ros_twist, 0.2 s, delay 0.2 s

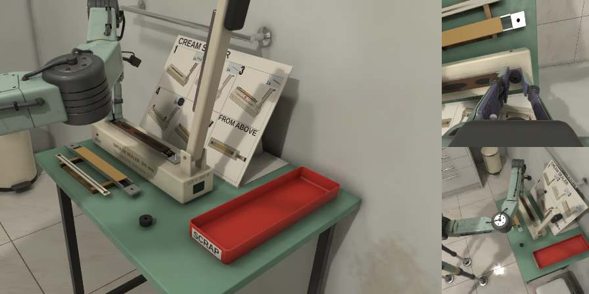R 784 -70 98, 0 0 -100, 56 83 0, 23. Base. Camera 11 -690 477, 83 33 -44, 39 -92 5

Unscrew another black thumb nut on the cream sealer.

twist: {linear: {x: 0.000, y: 0.000, z: 0.000}, angular: {x: 0.00, y: 0.03, z: 1.91}}
gripper: {position: 0.036}
cmd_vel: {linear: {x: 0.000, y: 0.000}, angular: {z: 0.00}}
